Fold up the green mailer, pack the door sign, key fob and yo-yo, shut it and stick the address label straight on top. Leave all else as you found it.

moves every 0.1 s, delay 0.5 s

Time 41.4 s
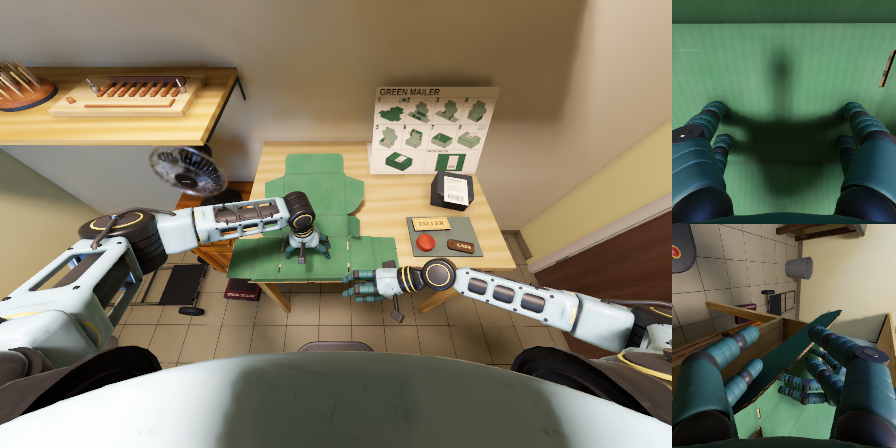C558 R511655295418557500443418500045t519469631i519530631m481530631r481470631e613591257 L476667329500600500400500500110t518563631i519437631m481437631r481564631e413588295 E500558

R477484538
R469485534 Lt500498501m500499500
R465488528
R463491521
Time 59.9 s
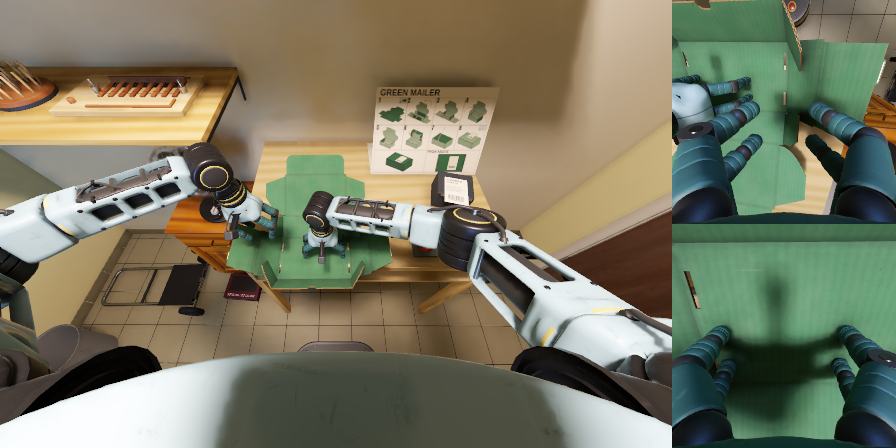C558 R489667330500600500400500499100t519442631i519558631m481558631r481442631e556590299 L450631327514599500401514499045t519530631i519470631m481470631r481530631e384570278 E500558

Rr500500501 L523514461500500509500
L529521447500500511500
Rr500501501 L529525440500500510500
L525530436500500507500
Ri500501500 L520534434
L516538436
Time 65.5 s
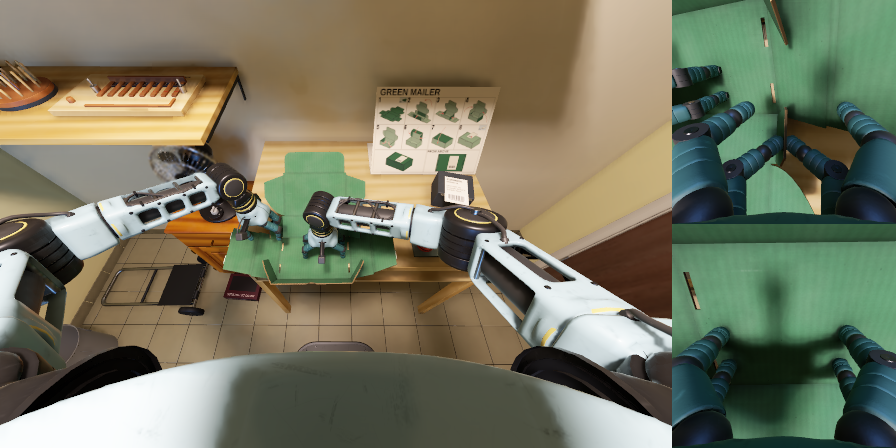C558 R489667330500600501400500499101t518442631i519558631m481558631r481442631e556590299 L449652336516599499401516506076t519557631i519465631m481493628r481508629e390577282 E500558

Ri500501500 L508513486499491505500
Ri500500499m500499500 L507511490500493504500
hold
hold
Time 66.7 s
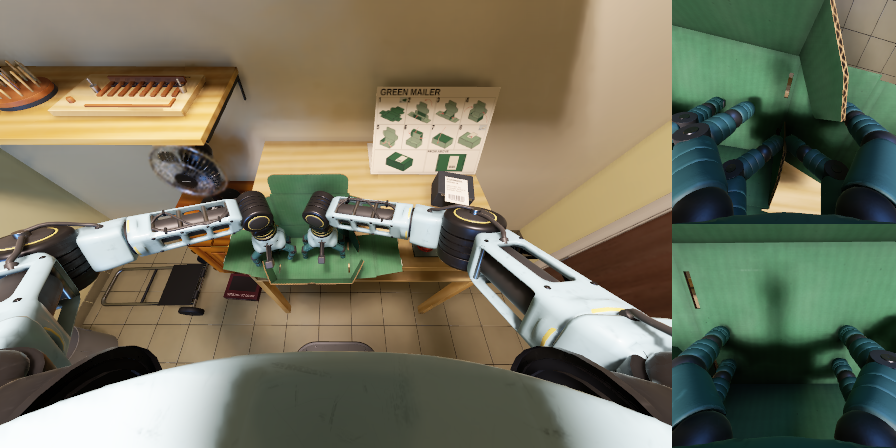C558 R489667330500600501400500499101t519442631i519558630m481558631r481442631e556590299 L455659323500600501402501478076t519557631i519465631m481493629r481507629e393582283 E500558

Lt500480497i500511498
Lt500482497i500510498
Rm500499501 Lt500482496i500510498
Lt500483495i500509498
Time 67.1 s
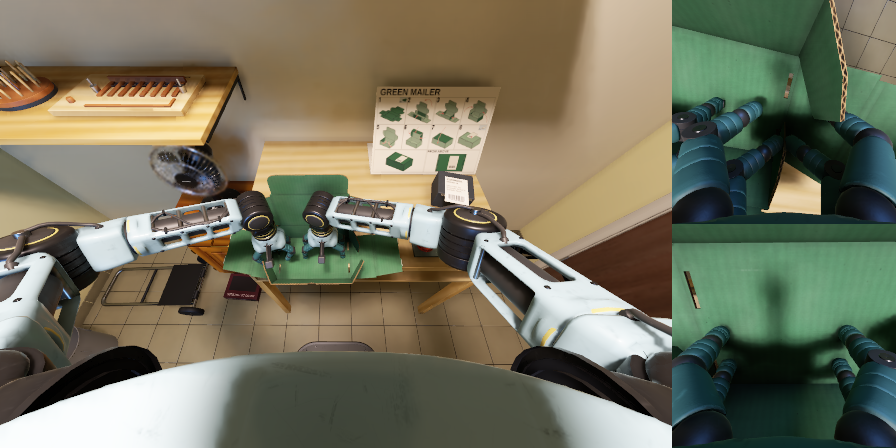C558 R489667330500600500400500498101t519442631i519558631m481558631r481442631e556590299 L455659323500600501402500478042t519534633i519476630m481493629r481507629e393582283 E500558

Rt500501501i500499501
Li500510497
Lt500488494i500511496
Rt500501500i500499500 Lt500484491
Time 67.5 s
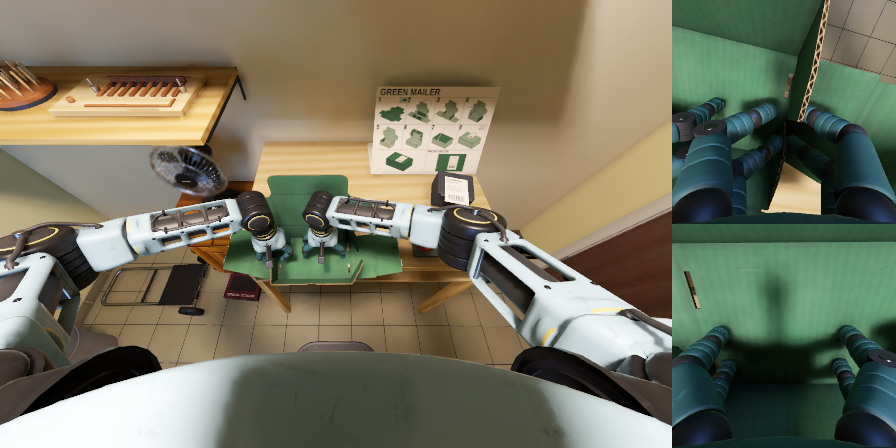C558 R489667330500600500400500498101t519442631i519558631m481558631r481442631e556590299 L455659323500600501402500478007t519511630i519489628m481493629r481507629e393582283 E500558

Lt500481488
Rt500502500i500496501m500496501r500505501 Lt500479486i500512495
Rt500506501i500490502m500490502r500510502 L501500500t500479485m500509496r500491496
hold
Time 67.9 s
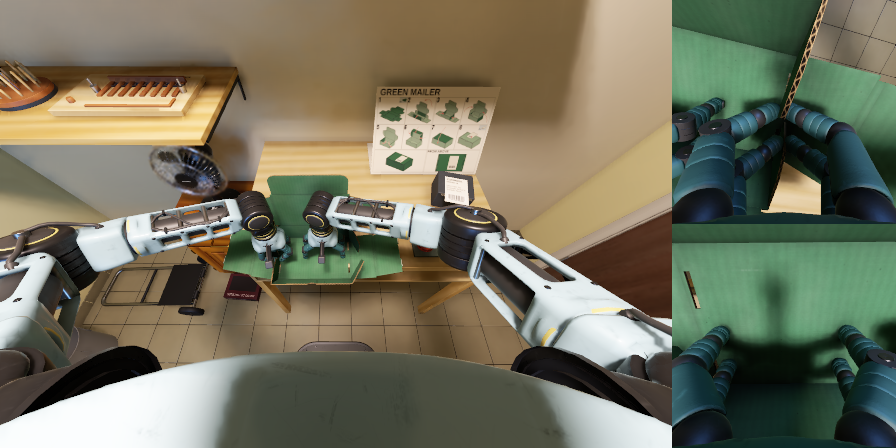C558 R489667330500600500400500498101t519442631i519558631m481558631r481442631e556590299 L455659323500600501402500478000t519505629i519489629m481493629r481507629e393582283 E500558

Rt500505501i500493501m500493501r500507501 L502503501501503500500
Rt500504501i500495501m500495501r500506501 L504508503504507501500e503500503
Rt500503501i500496501m500496501r500504501 L506513504507512501500
Rt500502501i500497501m500497501r500503501 L508516505508515501500
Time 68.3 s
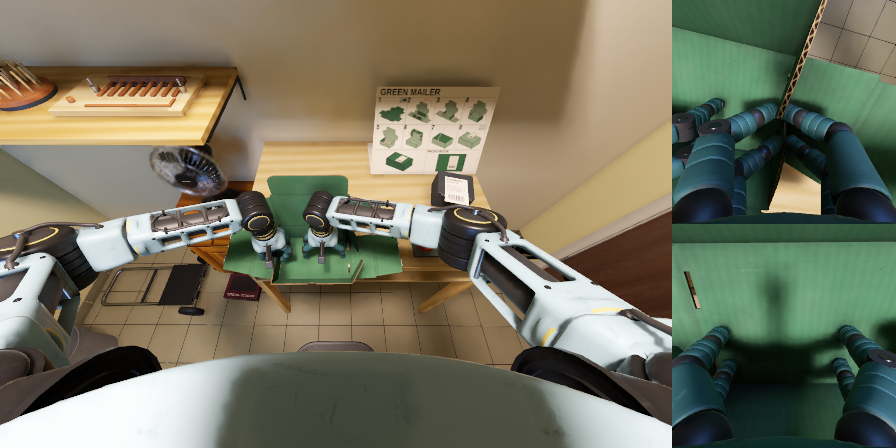C558 R489667330500600501400500498101t519442631i519558631m481558631r481442631e556590299 L455659323500600501402500478000t518501628i519487630m481493629r481507629e393582283 E500558

Ri500498501m500498501r500502501 L508518505508514501500
Rt500501501 L508518504508510501500
L506517502507506501500t501505503
Rt500501500m500499500r500501500 L505516501507503501500t502511506
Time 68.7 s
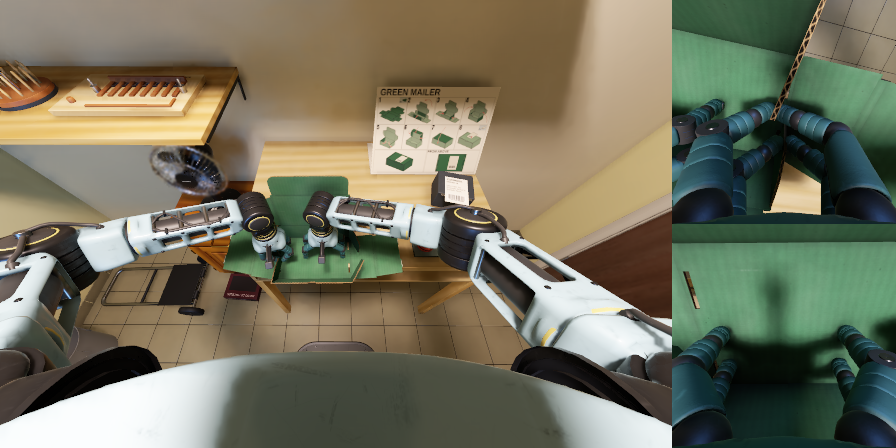C558 R490667330500600501400500499099t519442631i519558631m481558631r481442631e556590299 L455660324500600503401501483000t518497625i519484631m481493628r481507629e394582284 E500558

Ri500499500 L503513501t504515508
R502508498 Lt505511506i500514495
R502504498 Lt504504503i500512495
R502498498 L499509499500500500500t503498501
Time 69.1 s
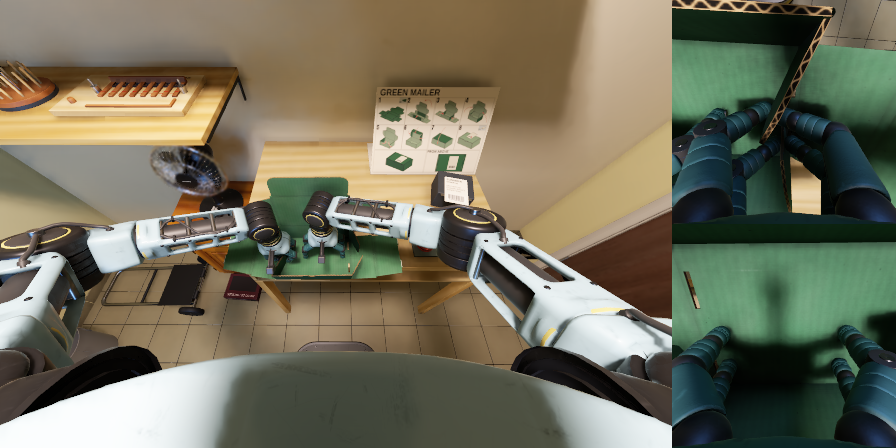C558 R489667330500600500400500499099t519442631i519558631m481558631r481442631e556590299 L458664325500599512400501497000t517495624i519481631m481493628r481507628e395584284 E500558

R502492498 Lt502492499
R502486498
R501486499
R501491500t500499500i500501500m500501500r500499500
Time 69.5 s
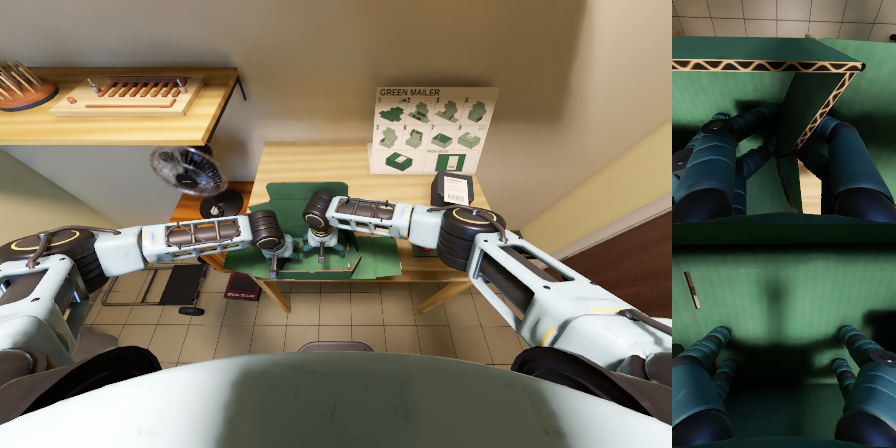C558 R489667330500600500400500499100t518443631i519558631m481558631r481443631e556590300 L459666326500598517400500499000t520506630i519490629m481493628r481508629e396584285 E500558

R501496500i500501500m500501500
hold
hold
hold
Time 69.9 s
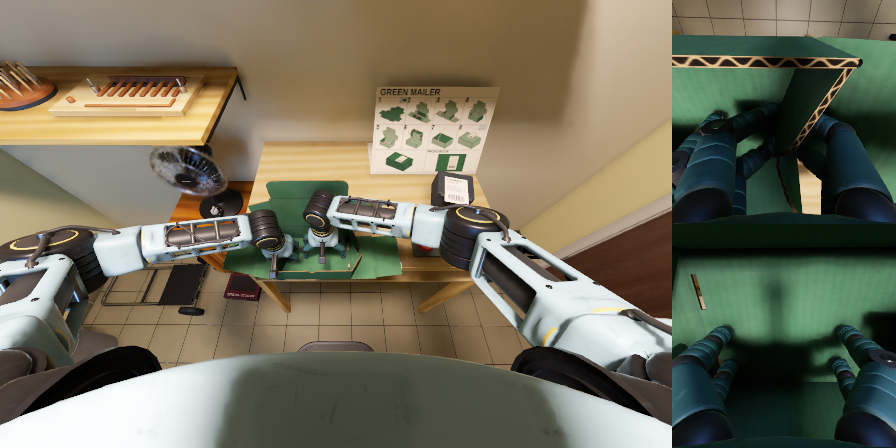C558 R490664329500600500400500499098t519443631i519557631m481557631r481443631e558589300 L459666326500599517400500499000t520504630i519489630m481493628r481508629e396584284 E500558

hold
hold
hold
R502501500
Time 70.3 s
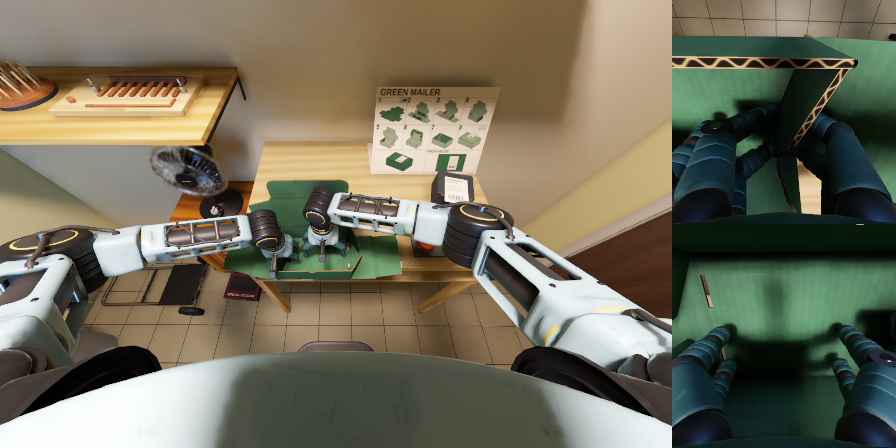C558 R490663329500600500400500499100t519442631i519558631m481558631r481442631e558589300 L459666326500599517400500499000t520504630i519489630m481493628r481508629e396584284 E500558

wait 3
R501498500t500501500i500498500m500499500r500501500
R501486497t500512500i500487500m500488500r500512500
R503473494
R505466492t500512499i500488499m500488500r500512500
R508467493t500511489i500488489m500488491r500511491
R511473494t500512486i500487486m500487486r500513486
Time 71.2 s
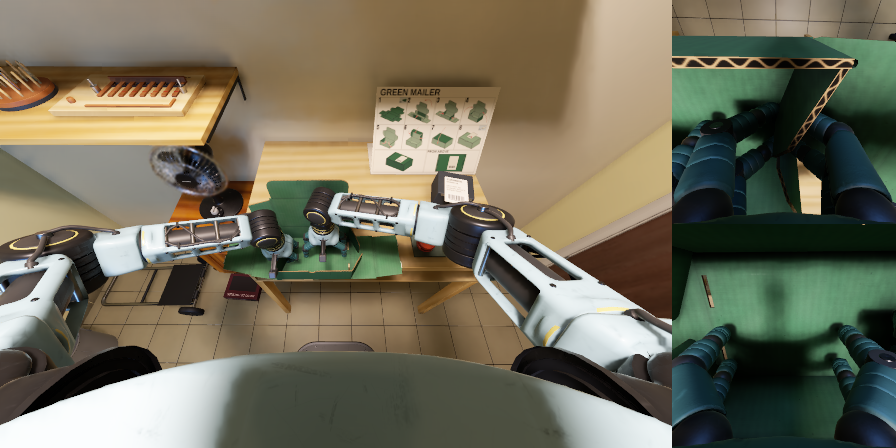C558 R490663329500600500400500499100t519442631i519558631m481558631r481442631e559589300 L459666326500599517400500499000t520504630i519489630m481493628r481508629e396584284 E500558

R516480496t500505491i500494491m500494491r500506491
R528489496499499500500t500504494i500495493m500495492r500505492e528492499
R541496497499498500500t500501500i500498500m500498500r500502500
R550502497500496500500t500507498i500491498m500491498r500509498
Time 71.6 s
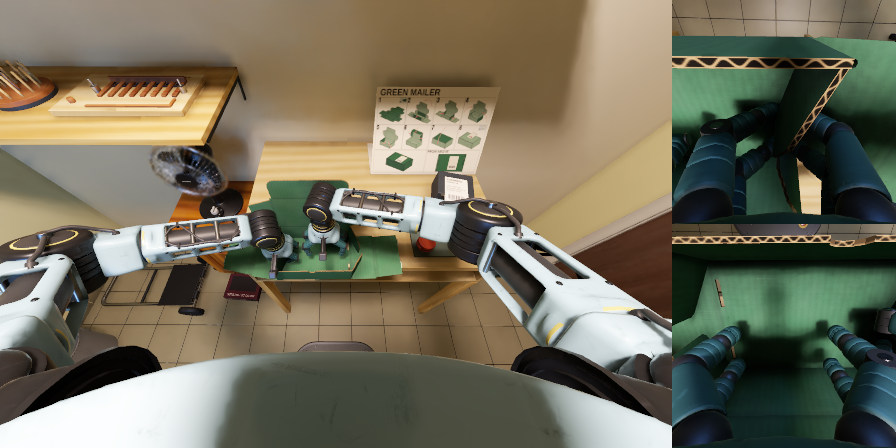C558 R491655327500600501400500499075t519455631i519546631m481547631r481454631e563586301 L459666326500599517400500499000t520504630i519489630m481493628r481508629e396584284 E500558

R552509497500495500500t500502499i500498499m500498499r500502499
R544523497500493499500t500505498i500493497m500493497r500507497
R533536498499493499500t500497500i500504500m500504500r500496500
R516540498499493499500t500498500i500503499m500502498r500498498
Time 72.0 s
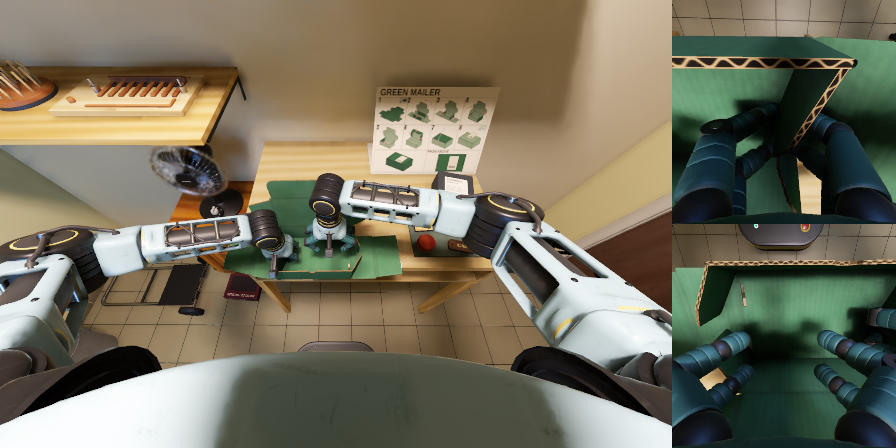C558 R498649326500600500400500498056t519464619i519536619m481537620r481463620e572584301 L459666326500599517400500499000t520504630i519489630m481493628r481508629e396584284 E500558

R501535498500494500500t500497500
R485523498500493500500
R473512497500492500500
R464504497500492500500
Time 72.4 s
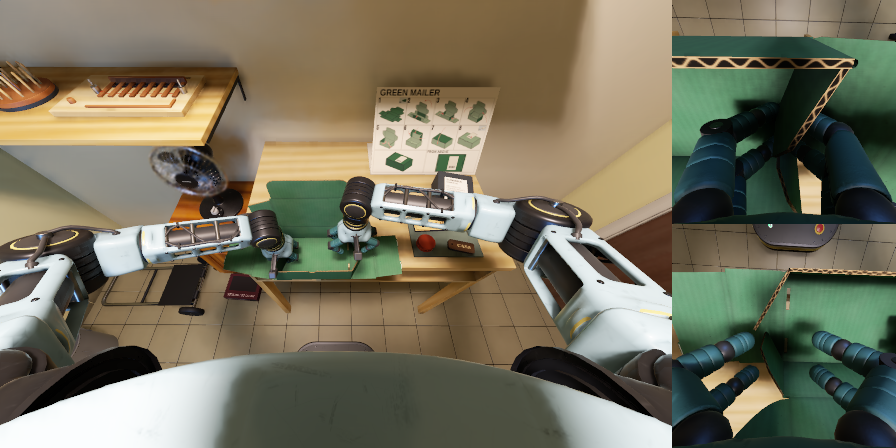C558 R513653325500600501400500492046t519469617i519530618m481531618r481469618e583585297 L458666326500599517400500499000t520504630i519489630m481493628r481508629e395584284 E500558

R460500497500492500500
R468499498501494500500
R479499499501496500500
R490498499e491497504
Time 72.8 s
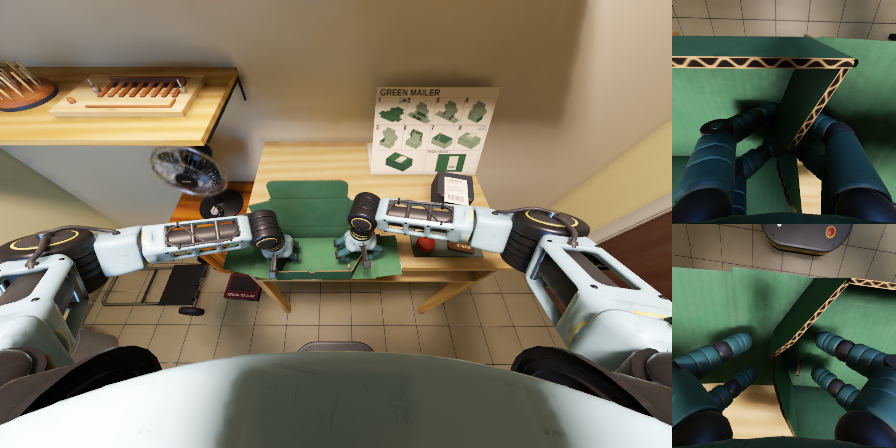C558 R513663324500600500401500484052t519466617i519534617m481534617r481466617e579588296 L459666326500599517400500499000t520504630i519489630m481493628r481508629e395584284 E500558

R496496500r500499500
R502489500500501501500
R506481500500504500500
R511471501500507500500
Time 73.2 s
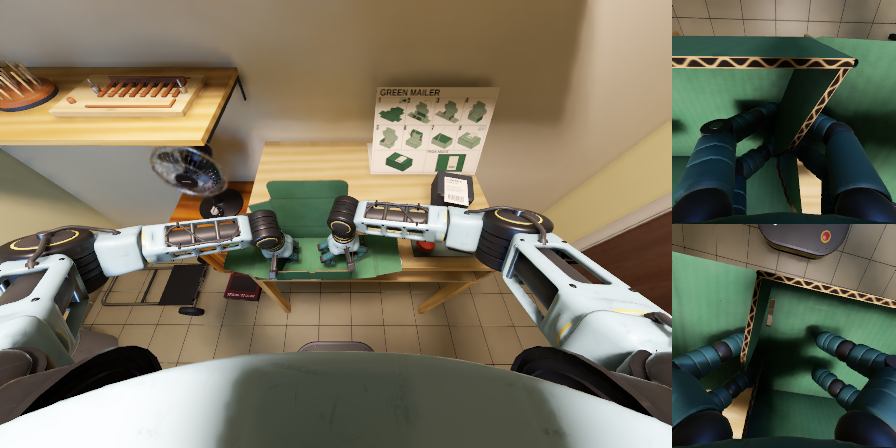C558 R502664323501600500403501476053t519466617i519534617m481534617r481466617e570590298 L459666326500599517400500499000t520504630i519489630m481493628r481508629e396584284 E500558

R516463502499510501500
R524458502499511504500
R534454501499511509500
R548451499498512516500
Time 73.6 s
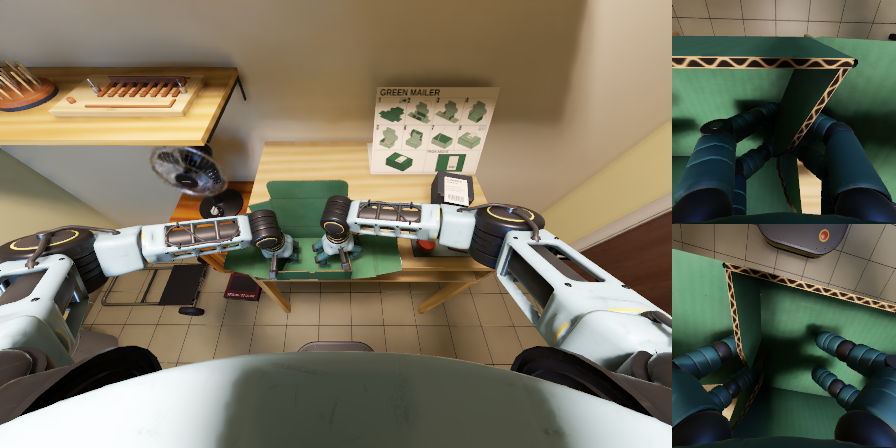C558 R500662323500600501403500476053t519466617i519534617m481534617r481466617e571588299 L459666326500599517400500499000t520504630i519489630m481493628r481508629e396584284 E500558

R556451498498512521500
R545464498498509517500
R527480498
R510493499499501504500
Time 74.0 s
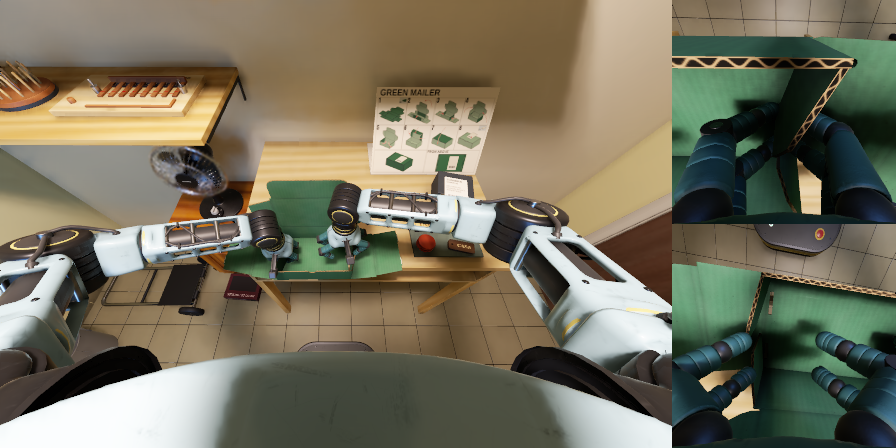C558 R506650324498600500401498486053t519466617i519534617m481534617r481466617e581583299 L459666326500599517400500499000t520504630i519489630m481493628r481508629e396584284 E500558

hold
hold
R500500500 L500510499
R501501499500500498500t500507495i500494495m500494495r500507495
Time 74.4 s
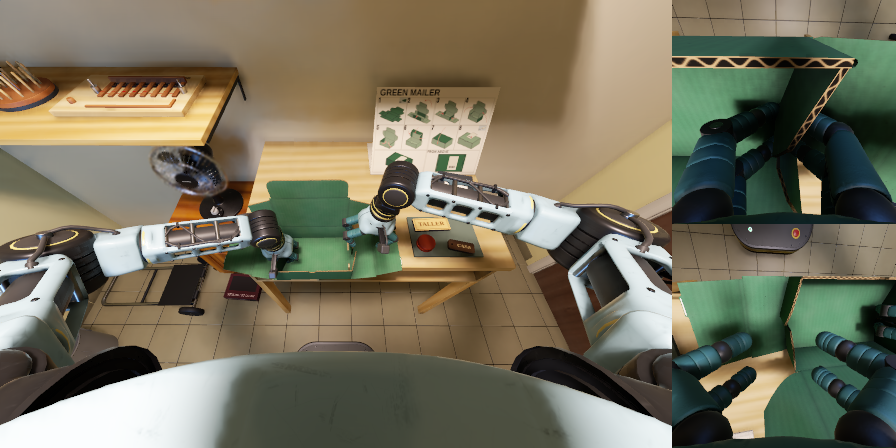C558 R520635323478598501402478498053t519466617i519534617m481534617r481466617e601578288 L458666326499599517400500499000t520504630i519489630m481493628r481508629e395584284 E500558

R501502497500501494500
R502505496500501491500t500506495i500494495m500494495r500506495
R502508496500501490500t500503497i500496497m500496497r500504497
R502511496500500490500t500502497i500497497m500497497r500503497
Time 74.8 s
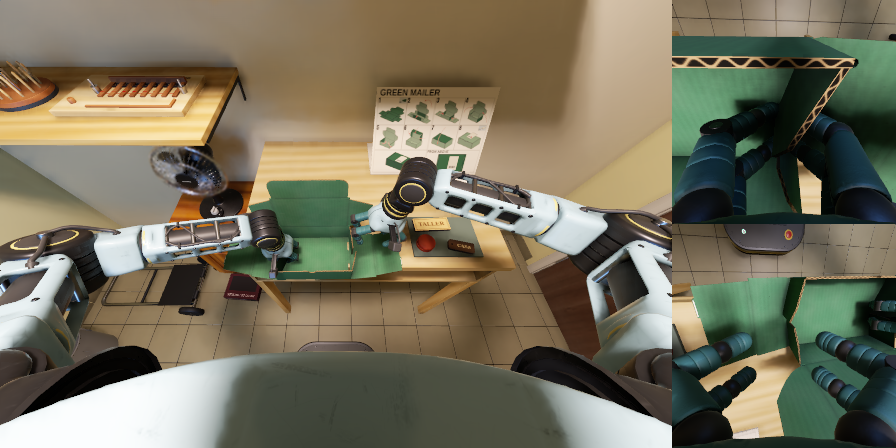C558 R522634323476597500403476498053t519466617i519534617m481534617r481466617e602578287 L459666326500599517400500499000t520504630i519489630m481493628r481508629e396584284 E500558

R502514496500500490500t500503498m500497498
R501517496500500491500t500503498i500497498m500497498r500503498
R501520497500501492500t500504499i500497499m500496499r500503499e489503507
R500522497500501493500t500504499i500496499r500504499
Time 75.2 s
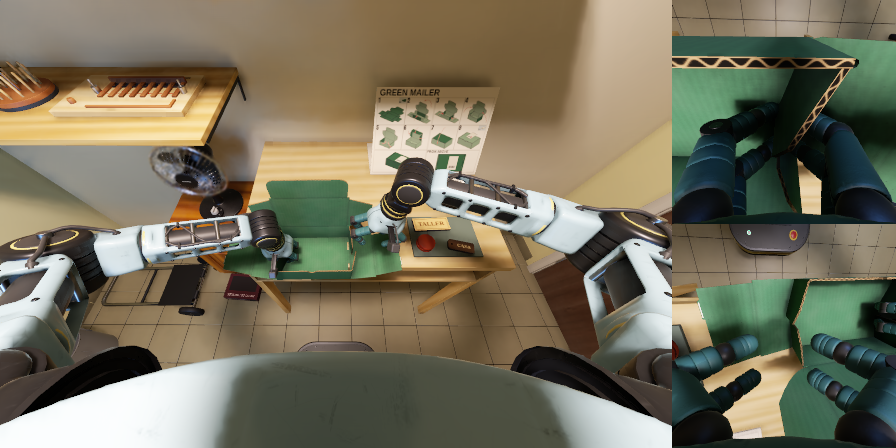C558 R522635322482598500402482499040t519472612i519528612m481528612r481472612e600578289 L459666326500599517400500499000t520504630i519489630m481493628r481508629e395584284 E500558

R501524499500500494500t500505500m500496499r500504499
R501526499500500496500t500505500i500494499m500495499r500506499
R501528499t500505500m500495500r500505500
R500534499500500499500t500505500i500495500m500495500r500505500
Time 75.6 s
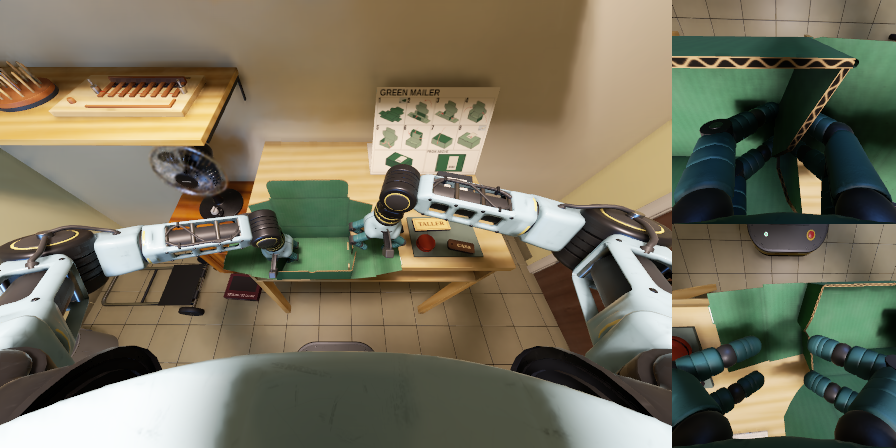C558 R523640321493600500400493499034t519476609i519525610m481525610r481475610e596580292 L459666326500599517400500499000t520504630i519489630m481493628r481508629e395584284 E500558

R499542500t500505500i500495500m500495500r500505500
R496543502t500505500i500495500m500495500r500505500
R491533506t500505500i500495500m500495500r500505500
R482520510t500505500i500495500m500495500r500505500
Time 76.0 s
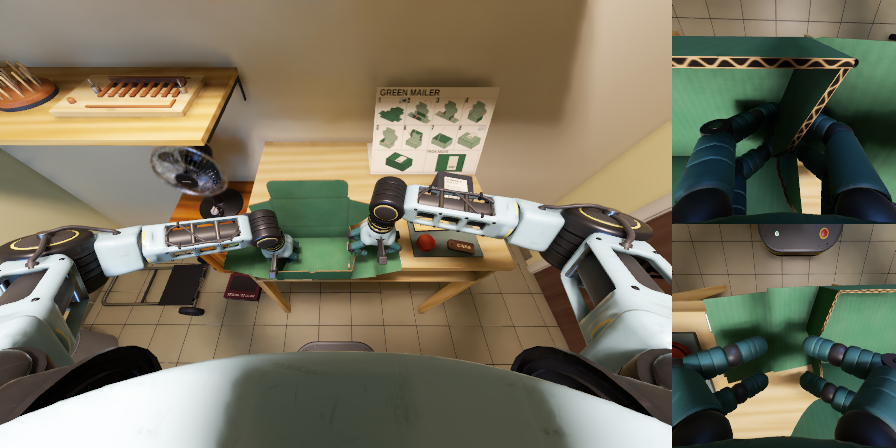C558 R523648320499600500400499500023t519481609i519521609m481520609r481480609e594582292 L459666326500599517400500499000t520504630i519488630m481493628r481508629e395584284 E500558

R470511513t500505500i500495500m500495500r500505500
R462505512t500505500i500495500m500495500r500505500
R457502506t500505500i500495500m500495500r500505500
R460501496i500495500m500495500r500505500
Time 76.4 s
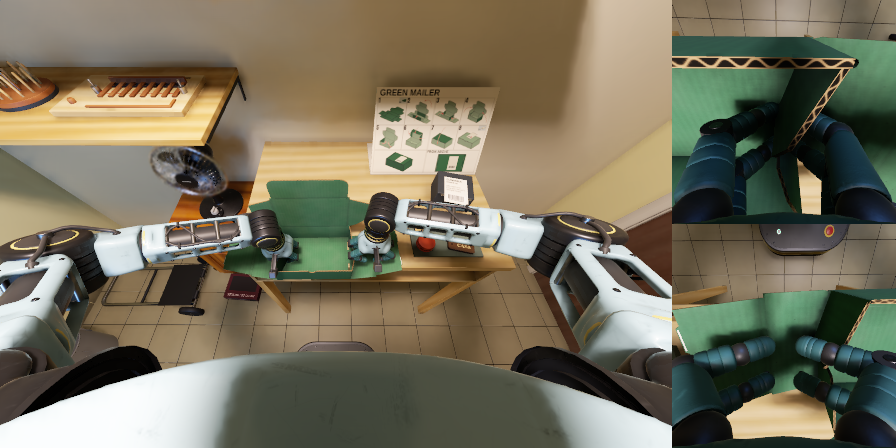C558 R523661321500600499400500500012t519487609i519515609m481515609r481485609e590587292 L459666326500599517400500499000t520504630i519488630m481493628r481508629e395584284 E500558

R464500486i500495500m500496500r500505500
R472500482t500502499i500498499m500498499r500502499
R481499483t500503498i500497498m500498498r500502498
R492495491m500497498r500502497e496498503
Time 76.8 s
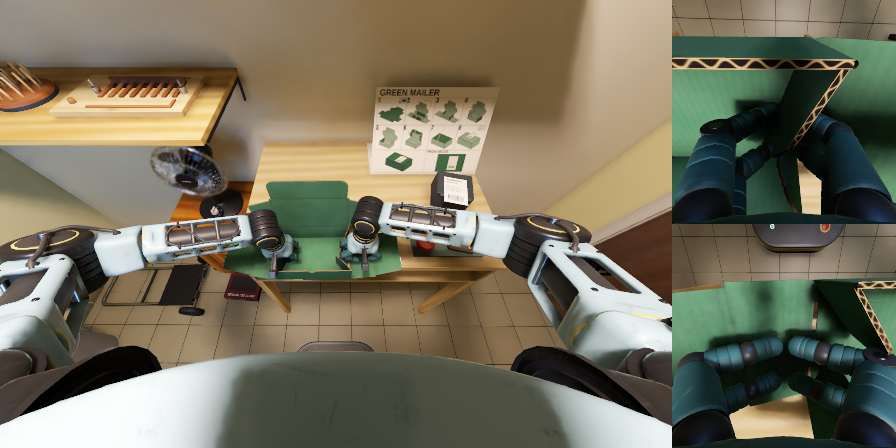C558 R513665324500600500400500500001t519493609i519510609m481509609r481491609e579590295 L459666326500599517400500499000t520503630i519488630m481493628r481508629e395584284 E500558

R504488504
R514480514
R521473519500500500500t500502499i500498498m500498499
R525470516
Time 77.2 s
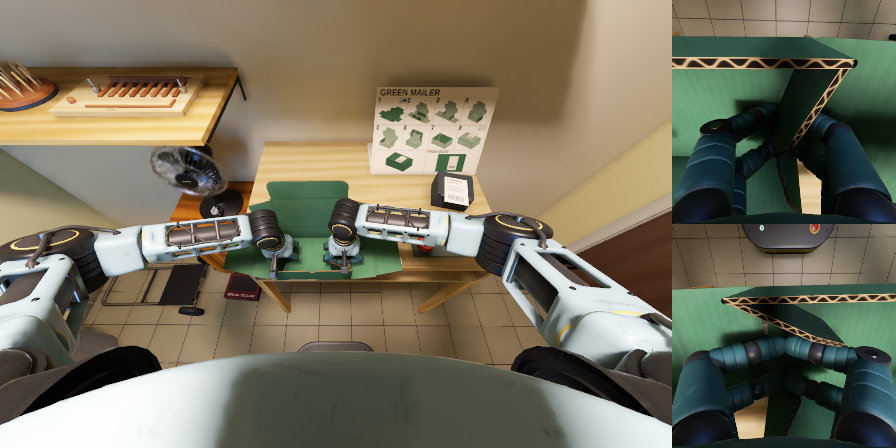C558 R502665321500600500400500500000t519495610i519507610m481507609r481494610e572592296 L459666326500599517400500499000t520503630i519488630m481493628r481508629e396584284 E500558

R529470511t500501499r500502499
R531469505500500501500
R533466499500500503500i500498498
R535463493500500506500
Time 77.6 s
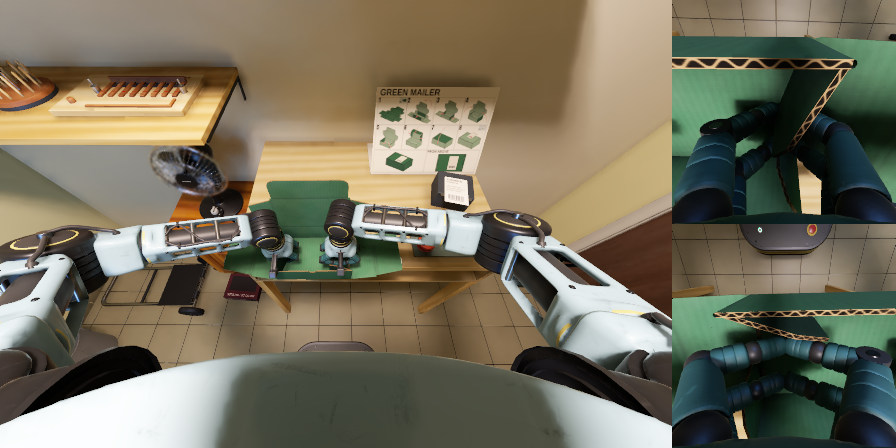C558 R503660322500600500400500500000t519495609i519507610m481506609r481493609e575589298 L459666326500599517400500499000t520503630i519488630m481493628r481508629e396584284 E500558

R538461487499500508500
R533467487499500508500
R521479490
Rt500501499m500499499
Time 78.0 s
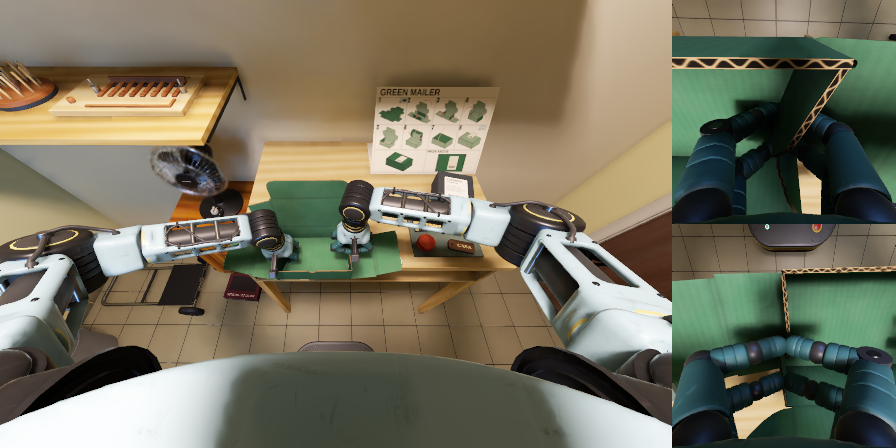C558 R512650325499600501400499500000t519495609i519508609m481506609r481493609e585584297 L459666326500599517400500499000t520503630i519488630m481493628r481508629e395584284 E500558

hold
R500500500
hold
R505501499500500499500t500500499i500499499
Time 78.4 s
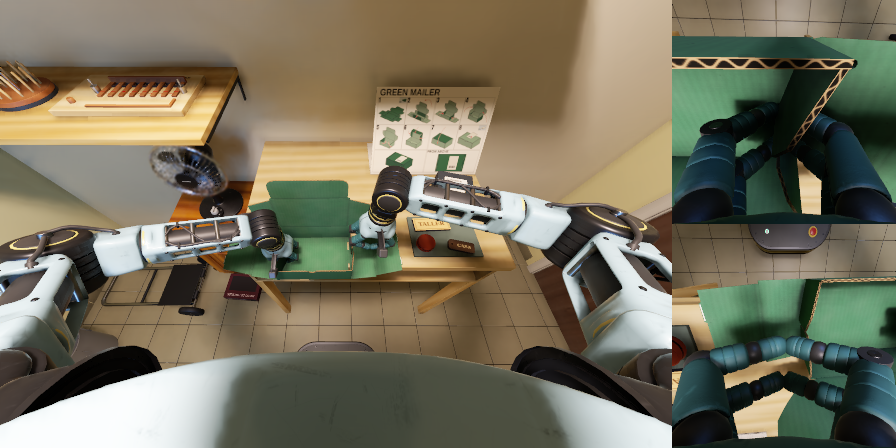C558 R523638321490600501400490500000t519495609i519508609m481506609r481493609e599579290 L458666326500599517400500499000t520504630i519488630m481493628r481508629e395584284 E500558

R529507492500500495500t500495500i500504500m500504500r500496500
R556514484500500490500t500485502i500513502m500513502r500487502
R573520478500499488500t500482502i500519502m500519502r500481502e538486464
R576523477500499487500t500483501m500517501r500483501
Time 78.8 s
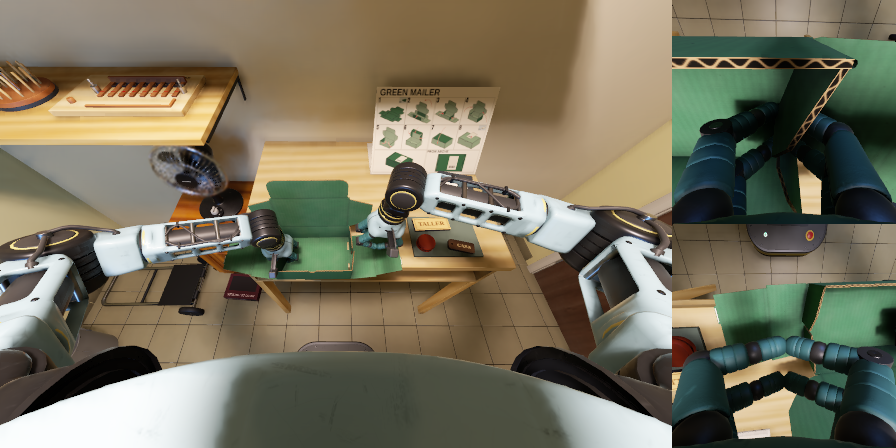C558 R525637321489599500401489500000t519495609i519508609m481506609r481493609e600578290 L459666326500599517400500499000t520503630i519488630m481493628r481508629e395584284 E500558

R570525479500499488500t500489500m500511500r500489500
R562526482499500489500t500495500m500505500
R551528485499500491500
R541530488500500492500
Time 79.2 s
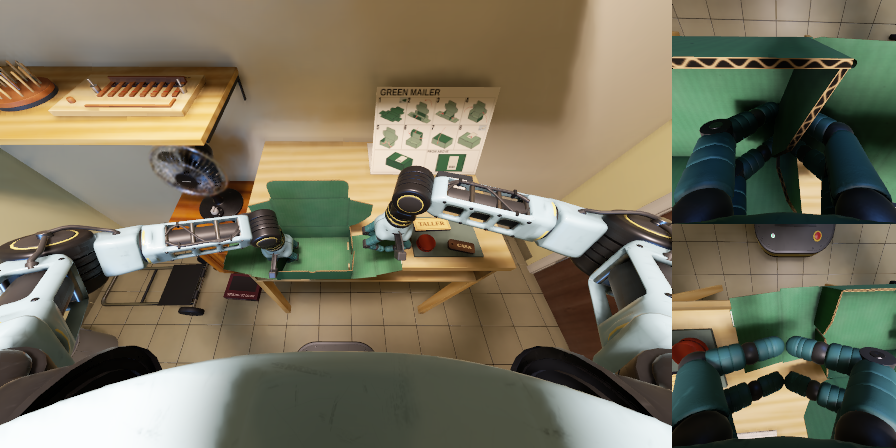C558 R535640318496600500400496500011t519487610i519514610m481513610r481487610e608576283 L459666326500599517400500499000t520503630i519488630m481493628r481508629e396584284 E500558

R529532492i500499500
R520534496
R512537499
R507538500
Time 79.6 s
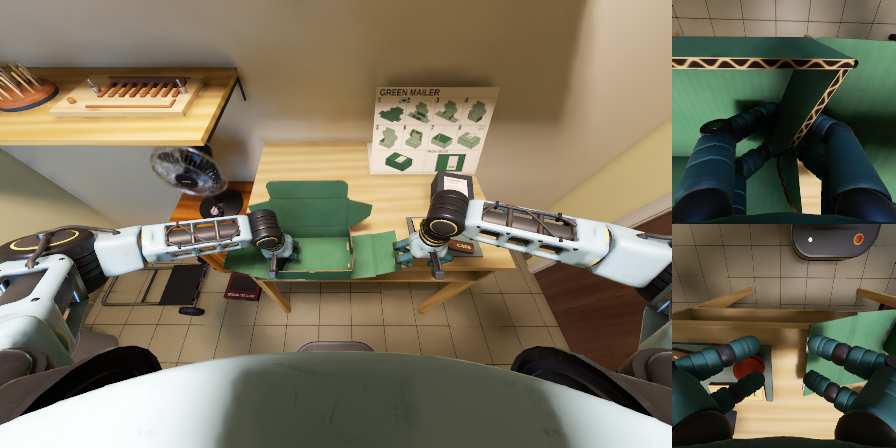C558 R558648311508600500400508499037t519474611i519527611m481526611r481474611e616573271 L458666326500599517400500499000t520504630i519488630m481493628r481508629e395584284 E500558

R502533500
R496526500
R486517499
R477510500500500502500
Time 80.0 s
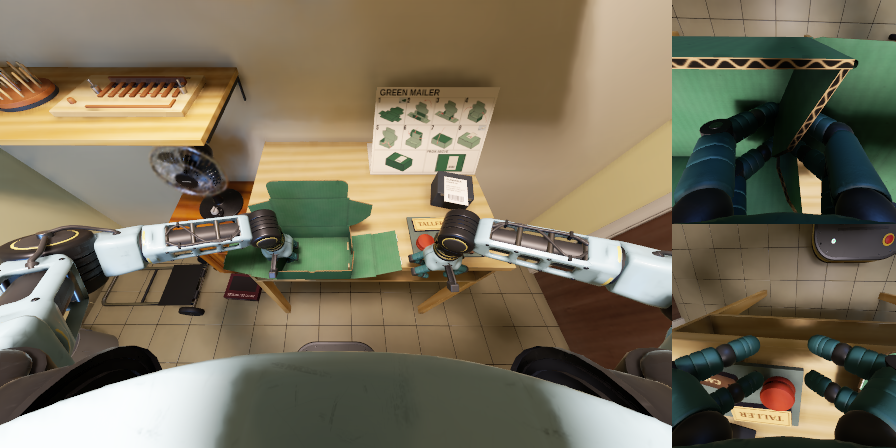C558 R568659309514599500401514499037t519474611i519526611m481526611r481474611e617575268 L458666326500599517400500499000t520504630i519488630m481493628r481508629e395584284 E500558

R469497501500500513500i500501500
R465485505499500525500 L500510499502500500500
R463479513499500533500 L500509498505500500500
R461478522500500535500e507489496 L500509498510500500500
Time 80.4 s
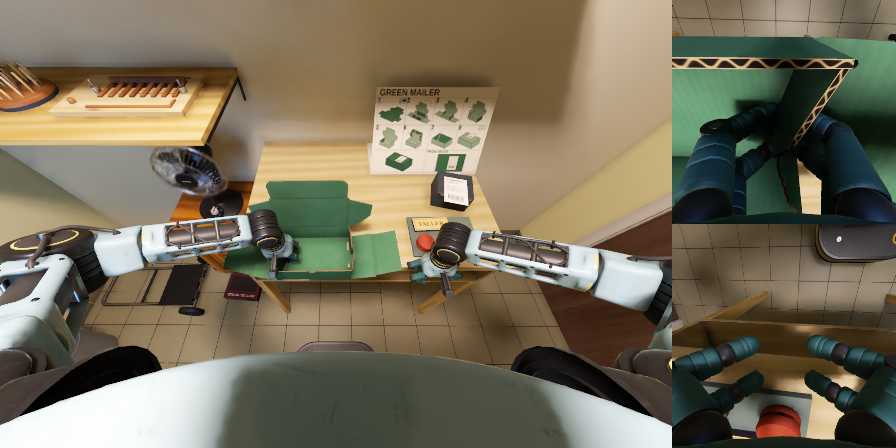C558 R568669309514599500401514499036t519474611i519526611m481526611r481474611e615579270 L458666326500599517400500499000t520504630i519488630m481493628r481508629e395584284 E500558

R460481529500500535500 L500508497513500499500
R459484532500500533500 L500507497514499499500
R457484532501500530500 L500507497511499499500
R456484530501501525500
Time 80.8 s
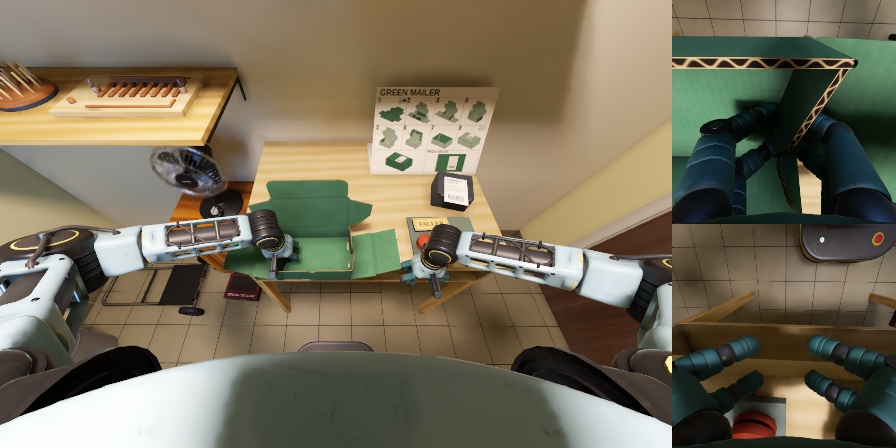C558 R558668309498600500400498499037t519474611i519526611m481526611r481474611e615579269 L459666326500598518400500499000t520503630i519488630m481493628r481508629e395584284 E500558

R456484524501501519500 L501508498504500500500
R455486518500500513500
R454487511
R454487504500500502500
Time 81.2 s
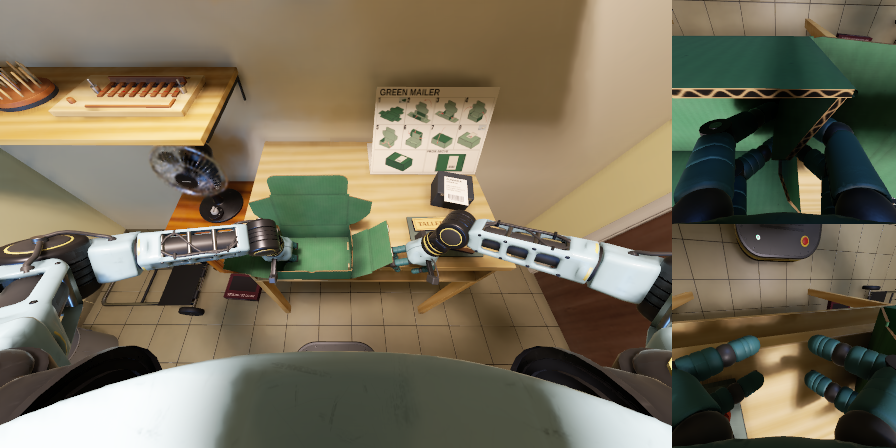C558 R544662318461592498408461499037t519474611i519527611m481526611r481474611e614579271 L458665325500596530400500499000t521503630i519488630m481493628r481509629e393585281 E500558

R456486500501500493500
R459486499501500484500
R463486500501501482500e469494535
R466488501501501482500
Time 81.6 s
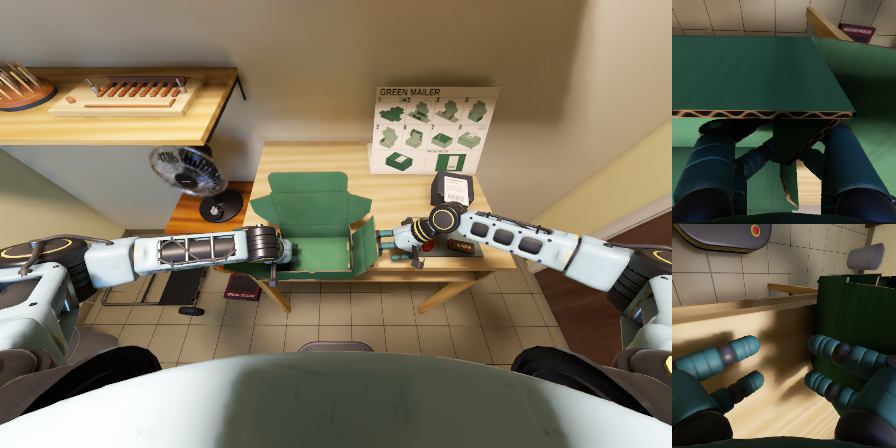C558 R529657325443582499418443499037t519474611i519527611m481526611r481474611e609583276 L458665325499595533400500499000t521503630i519487630m481493628r481509629e393585281 E500558

R472497500501500481500
R477507499500500477500 L501508499
R486515500501500476500m500503502 L500507499500500499500
R493519500501500478500i500503502m500504502 L501505500499500499500
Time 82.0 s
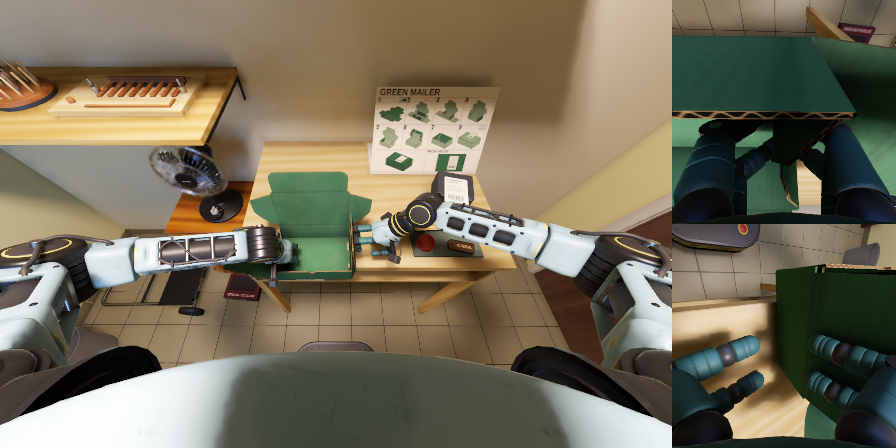C558 R515653325451587499413450498037t519474611i519527611m481526611r481474611e601584285 L458665325499595533400500499000t521503630i519487630m481493628r481509629e393585281 E500558

R498520500501500483500i500503502
R501518499500500488500 L501504499
R501512499500500493500i500503501
R501507499500500496500
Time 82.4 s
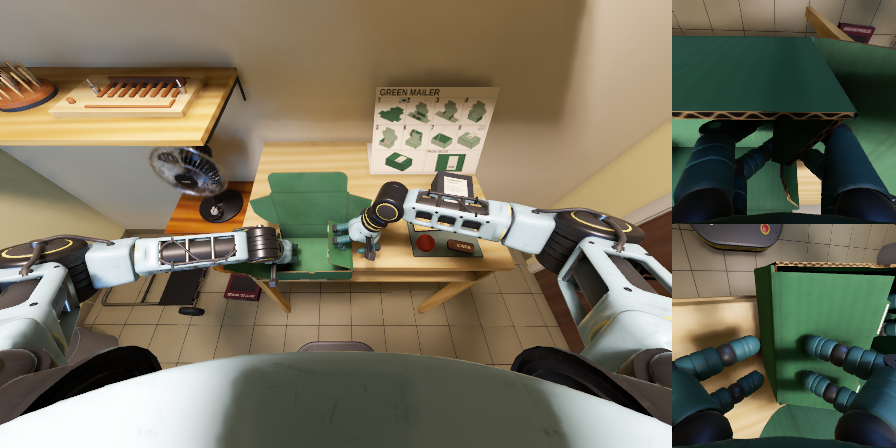C558 R507653326471596499404471499035t519474611i519524610m481524610r481474611e588583295 L458665325499595533400499499000t521503630i519487630m481493628r481509629e393585281 E500558

L501504499500500500500
Ri500502501
hold
L500504499501500500500
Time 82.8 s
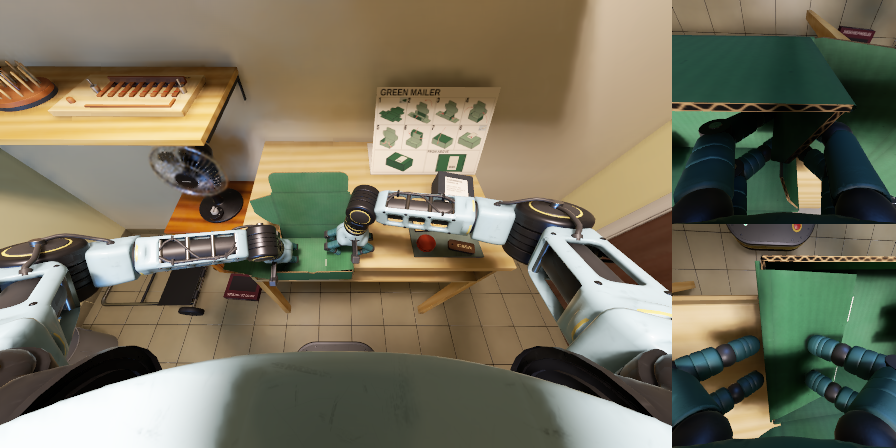C558 R506658326489599500401489498037t519474611i519526611m481527611r481474611e581584298 L459665325500595531400500499000t521503630i519487630m481493628r481509629e393585281 E500558

R503505499500500497500t500503498i500501500m500501500r500504498
R504512498500500493500i500500499m500500499
R505519498500500491500t500504499i500499500m500499500r500504499
R505523498t500505499i500500501m500500501r500505499
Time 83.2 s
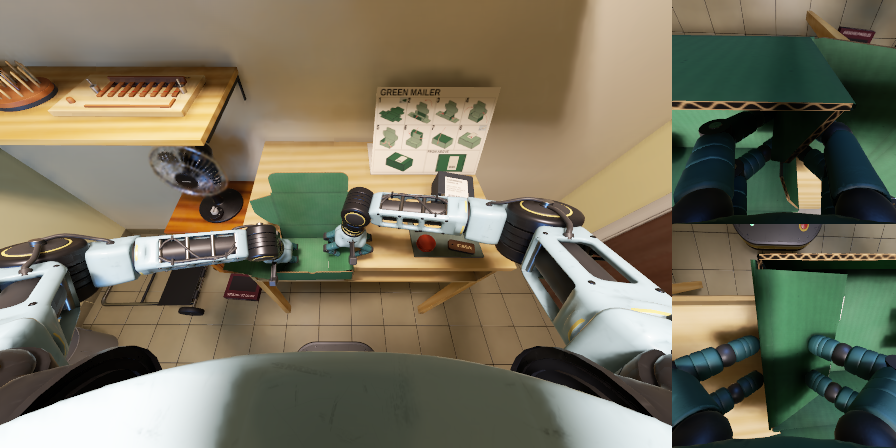C558 R506659325491600500400491499037t519474611i519526611m481527611r481474611e580584298 L459665325500595530400500499000t521503630i519487630m481493628r481509629e393585281 E500558

R506524499t500505500i500501501m500500501r500505500
R506522499t500505500r500505500
R506516500t500505500r500505500
Rt500505500r500505500
